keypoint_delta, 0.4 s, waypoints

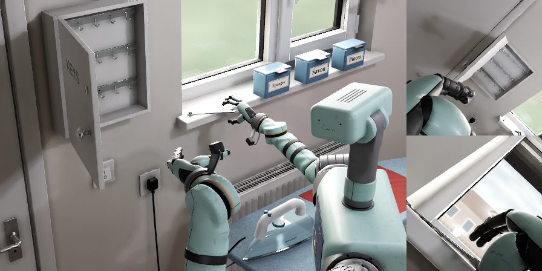R 90 937 2035, -67 41 62, -30 -91 29, 52, tips 13 8 105, 18 72 105, 3 73 105. L 0 592 1097, 40 5 91, 90 -21 -38, 81, tips 13 10 103, 18 -89 104, 3 -89 105. Camera 2167, 0 45 89, 100 0 0

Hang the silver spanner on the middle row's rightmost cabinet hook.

R504511498484464513500483496t500506500i500492500m500492500 L500500500
